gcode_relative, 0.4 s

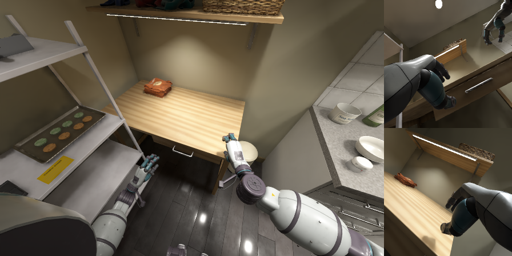R 565 -81 934, 68 18 -71, 69 17 70, 50, tips 21 23 153, 30 93 155, 5 93 155. L 474 317 763, 91 -33 -24, -23 9 -97, 60, tips 22 -18 153, 30 -98 155, 6 -98 155. Base. Head 12 48. Camera 152 16 1506, 65 14 -74, 21 -98 0

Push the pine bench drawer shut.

M2
